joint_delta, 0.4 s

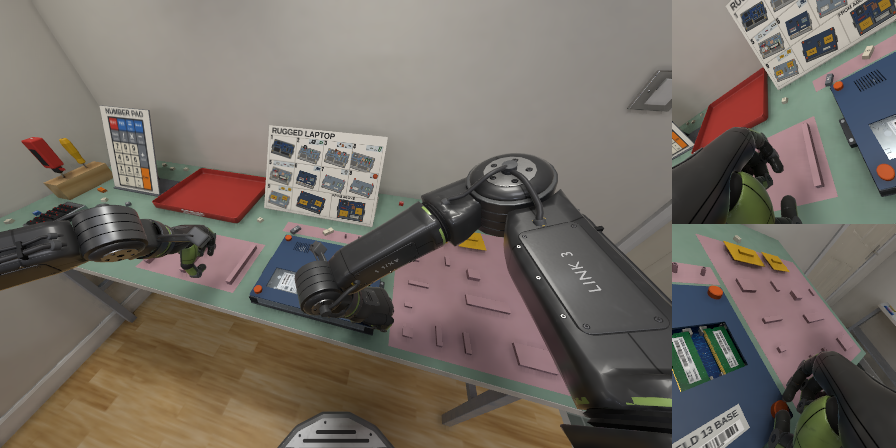R joints 99 5 -115 115 -90 102 2, 339 -70 823, 1 -1 -100, 27 -96 1, 2, tips 18 35 106, 19 60 107, 7 43 68, -9 40 61, -21 40 55. L joints 121 76 -125 129 61 -61 61, 430 300 906, -1 1 -100, -100 -1 1, 15, tips 17 -25 107, 18 -68 108, 6 -44 74, -10 -40 66, -21 -39 60. Torso joints 346. Base. Head 0 42. Camera 106 2 1321, 74 0 -67, 0 -100 0

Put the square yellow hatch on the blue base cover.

R562618482564426480331509t500493501i499504501m499500506r500501505l500499504 L500500500500500500500501t500499500i500500500m500500500r500500499l500500500 B500500500
